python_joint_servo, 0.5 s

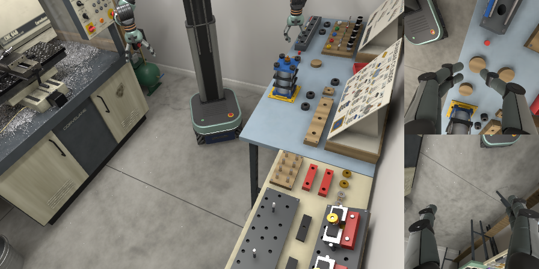R joints 7 40 118 45 -111 -70, 438 -361 1097, 12 2 -99, 0 100 2, 126, tips 0 -75 146, 12 74 147, -12 74 147. L joints -21 66 101 62 -74 -97, 354 502 973, 0 0 -100, 30 95 0, 30, tips 0 24 146, 12 -23 146, -12 -23 146. Torso joints 892. Base. Camera 1772 -61 1866, -67 -4 -74, 11 98 -15
right.servo_j([0.122, 0.706, 2.059, 0.793, -1.932, -1.230])
right.gripper.move(0.126)
right.move_thumb(0.000, -0.075, 0.146)
right.move_index(0.012, 0.074, 0.147)
right.move_middle(-0.012, 0.074, 0.147)
left.servo_j([-0.360, 1.147, 1.763, 1.090, -1.292, -1.697])
left.gripper.move(0.030)
left.move_thumb(0.000, 0.024, 0.146)
left.move_index(0.012, -0.023, 0.146)
left.move_middle(-0.012, -0.023, 0.146)
torso.move(0.892)
base.move(0.000, 0.000, 0.000)

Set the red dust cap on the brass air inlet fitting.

right.servo_j([0.122, 0.706, 2.058, 0.793, -1.932, -1.230])
left.servo_j([-0.366, 1.044, 1.503, 1.067, -1.167, -1.990])
left.move_thumb(0.000, 0.025, 0.146)
